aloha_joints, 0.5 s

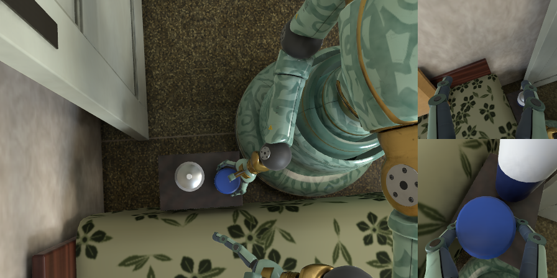R joints 21 -1 -69 80 -29 -60 152, 327 126 466, 63 21 -75, 31 -95 0, 55, tips 0 -35 97, 0 31 97. L joints 38 72 14 143 72 -81 108, 394 235 927, 84 -20 -50, -38 -87 -30, 83, tips 0 50 96, 0 -49 97. Torso joints 154. Camera 380 110 1478, -3 -9 -100, -98 19 1
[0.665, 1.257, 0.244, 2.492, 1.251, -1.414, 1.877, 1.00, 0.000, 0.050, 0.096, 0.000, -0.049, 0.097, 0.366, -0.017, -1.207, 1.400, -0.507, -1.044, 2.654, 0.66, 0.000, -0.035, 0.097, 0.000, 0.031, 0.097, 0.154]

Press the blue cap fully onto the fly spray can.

[0.669, 1.259, 0.243, 2.491, 1.254, -1.413, 1.878, 1.00, 0.000, 0.050, 0.096, 0.000, -0.049, 0.097, 0.378, -0.005, -1.183, 1.799, -0.416, -1.385, 2.446, 0.47, 0.000, -0.023, 0.096, 0.000, 0.012, 0.094, 0.153]
